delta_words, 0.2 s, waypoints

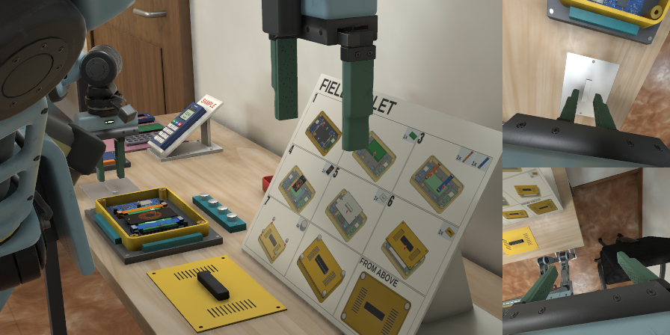R 52 182 696, 0 100 -1, 42 -1 -91, 110. L -287 487 1511, 0 100 0, -90 0 -43, 28. Base. Camera 1283, -1 31 95, 100 3 0

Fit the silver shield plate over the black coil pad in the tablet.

R down 1 tipaway 1 L down 20 tipaway 0 B500500500
